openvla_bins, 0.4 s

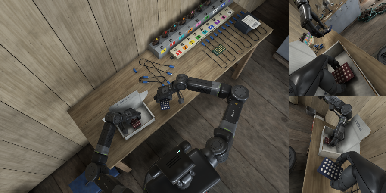R 119 23 1459, 9 38 92, -99 14 4, 50, tips 15 12 125, 23 77 125, 7 77 126, -10 43 56, -22 41 51. L -69 155 1516, 9 39 92, -83 54 -15, 50, tips 14 -12 124, 24 -77 125, 6 -77 125, -10 -43 56, -22 -42 50. Base. Camera 1484, -9 -38 -92

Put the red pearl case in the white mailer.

128 128 128 128 128 128 93 128 128 128 128 128 128 128 128 128 128 128 128 128 128 128 129 132 136 128 128 128 93 128 128 128 128 128 128 128 128 128 128 128 128 128 128 128 128 128 128
